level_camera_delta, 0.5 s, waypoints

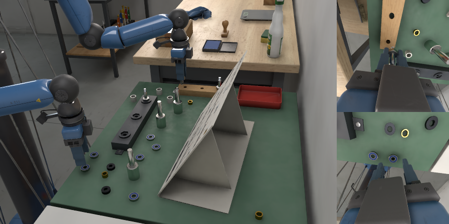R -297 614 750, 0 100 0, 7 0 -100, 50. L 13 582 1173, 1 100 0, -28 0 -96, 23. Base. Camera 669, -4 54 84, 100 7 0

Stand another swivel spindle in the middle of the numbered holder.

R500500500500500500500 L378497361500499501477 B500500500
